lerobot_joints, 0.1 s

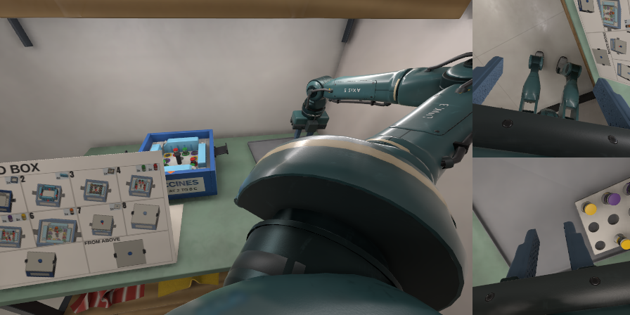R joints 61 128 -81 97 -80 65 30, 152 -692 950, 9 -17 -98, -86 -51 1, 31. L joints 114 22 -78 76 108 -115 60, 469 103 1190, 0 0 -100, 0 -100 0, 110. Torso joints 368. Base. Head -59 38. Camera 74 -74 1309, 41 -68 -61, -86 -51 0
{"right_j1.pos": 61.4, "right_j2.pos": 127.8, "right_j3.pos": -81.0, "right_j4.pos": 96.5, "right_j5.pos": -80.2, "right_j6.pos": 65.2, "right_j7.pos": 29.5, "right_grip.pos": 28, "left_j1.pos": 113.6, "left_j2.pos": 21.9, "left_j3.pos": -77.6, "left_j4.pos": 75.5, "left_j5.pos": 107.6, "left_j6.pos": -115.1, "left_j7.pos": 60.0, "left_grip.pos": 100, "t1.pos": 368.0, "forward.pos": 0.0, "left.pos": 0.0, "turn_left.pos": 0.0, "pan.pos": -59.1, "tilt.pos": 37.8}

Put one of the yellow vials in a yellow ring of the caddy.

{"right_j1.pos": 65.3, "right_j2.pos": 129.9, "right_j3.pos": -89.7, "right_j4.pos": 93.5, "right_j5.pos": -80.9, "right_j6.pos": 60.1, "right_j7.pos": 24.1, "right_grip.pos": 28, "left_j1.pos": 113.5, "left_j2.pos": 21.9, "left_j3.pos": -77.6, "left_j4.pos": 75.6, "left_j5.pos": 107.6, "left_j6.pos": -115.0, "left_j7.pos": 60.1, "left_grip.pos": 100, "t1.pos": 368.9, "forward.pos": 0.0, "left.pos": 0.1, "turn_left.pos": 0.0, "pan.pos": -59.1, "tilt.pos": 37.8}
